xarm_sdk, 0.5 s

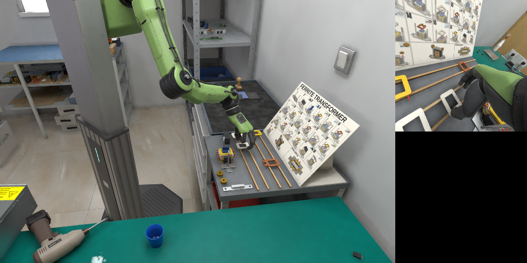R 273 -504 890, 5 1 -100, -19 -98 -2, 60, tips 15 10 124, 24 85 125, 6 84 125, -10 40 66. Base. Camera -518 -956 1519, 62 57 -54, 67 -74 -1
arm.set_servo_cartesian([272.6, -503.5, 889.8, -179.1, -2.7, -10.7])
arm.set_gripper_position(530)
arm.move_thumb(15.1, 9.7, 124.4)
arm.move_index(23.7, 84.6, 125.3)
arm.move_middle(6.2, 84.3, 125.2)
arm.move_ring(-9.7, 39.9, 66.3)
base.move(0.0, 0.0, 0.0)

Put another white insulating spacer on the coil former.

arm.set_servo_cartesian([275.2, -501.1, 890.9, -178.5, -2.0, 2.0])
arm.set_gripper_position(532)
arm.move_thumb(15.3, 9.5, 124.3)
arm.move_middle(6.3, 84.3, 125.2)
arm.move_ring(-9.7, 40.7, 65.6)
